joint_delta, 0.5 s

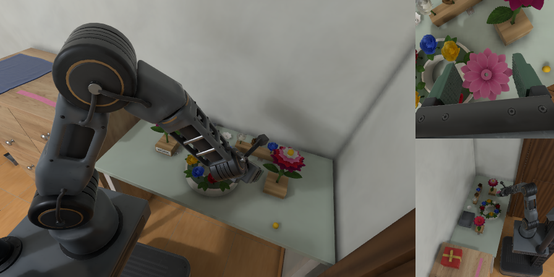R joints 62 21 126 -76 -25 -131, 350 -376 182, 63 -32 -70, -45 -89 0, 73. Torso joints 511. Camera -111 -340 720, 71 16 -69, 26 -96 5

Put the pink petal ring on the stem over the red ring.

R265413506499701739497
